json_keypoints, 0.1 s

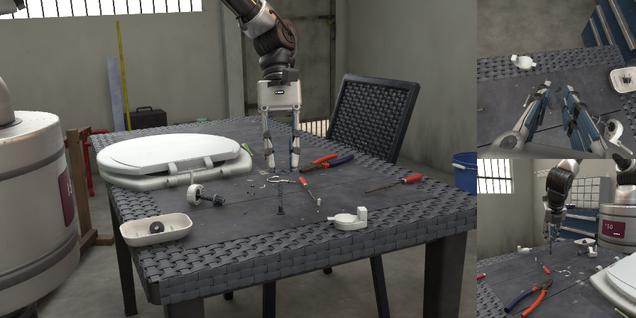R 561 -63 102, -19 -46 -86, -92 39 0, 28. Camera 175 -869 356, 33 90 -27, 93 -36 -5
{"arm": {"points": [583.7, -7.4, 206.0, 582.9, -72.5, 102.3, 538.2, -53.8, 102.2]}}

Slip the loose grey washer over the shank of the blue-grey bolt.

{"arm": {"points": [572.3, -24.0, 204.9, 567.3, -87.4, 101.2, 530.8, -72.1, 101.2]}}
